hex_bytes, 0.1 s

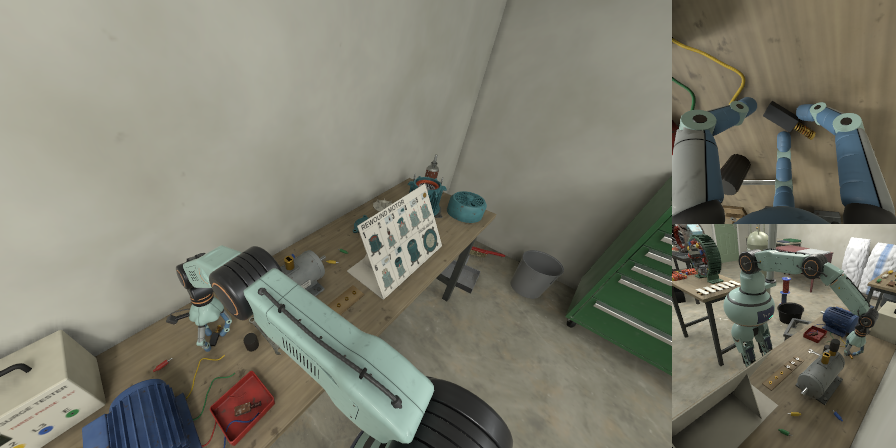R -393 807 441, 0 98 -20, 2 20 98, 46, tips 0 -43 147, 22 13 146, -21 12 147. Base. Camera 826, 0 62 78, 100 0 0

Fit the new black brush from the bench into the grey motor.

800800800800800800B7F800800800800800800800800800800800800
